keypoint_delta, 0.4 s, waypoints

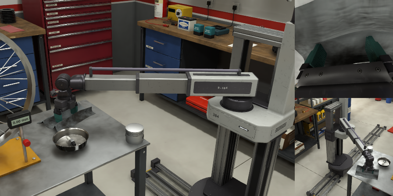R -379 761 1383, 0 100 0, 51 0 86, 94. Base. Camera 775, 1 43 90, 100 -3 0

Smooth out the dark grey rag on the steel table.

R509500505496500502503500498
